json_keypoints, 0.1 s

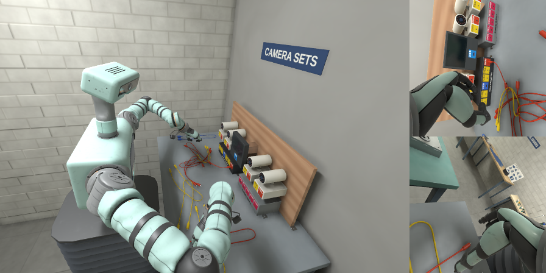R 308 -273 112, 2 10 -99, -89 -46 -7, 60, tips 13 -11 103, 13 88 104, 6 36 63. L 409 303 193, 21 44 -87, -90 43 0, 12, tips 15 -22 90, 15 -56 91, 5 -36 63. Base. Camera 181 -668 779, 25 84 -48, 96 -26 5
{"right": {"points": [305.5, -285.7, 231.8, 343.6, -255.0, 115.2, 272.7, -291.5, 109.8], "thumb": [12.7, -10.5, 103.2], "index": [13.1, 87.7, 104.3], "middle": [5.5, 36.3, 62.8]}, "left": {"points": [383.3, 249.4, 297.4, 394.7, 309.4, 192.9, 423.2, 295.8, 193.0], "thumb": [14.7, -22.2, 90.5], "index": [14.9, -56.4, 91.1], "middle": [5.0, -36.3, 62.6]}, "base": [0.0, 0.0, 0.000]}

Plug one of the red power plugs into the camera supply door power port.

{"right": {"points": [310.8, -267.2, 208.3, 307.2, -215.2, 93.0, 263.2, -282.2, 92.0], "thumb": [12.6, -10.3, 103.3], "index": [13.7, 89.0, 104.3], "middle": [5.5, 36.3, 62.7]}, "left": {"points": [383.2, 249.7, 297.6, 394.5, 309.6, 193.0, 423.2, 295.9, 193.1], "thumb": [15.2, -22.5, 90.6], "index": [15.3, -56.0, 91.0], "middle": [5.0, -36.3, 62.7]}, "base": [0.1, -0.1, 0.000]}
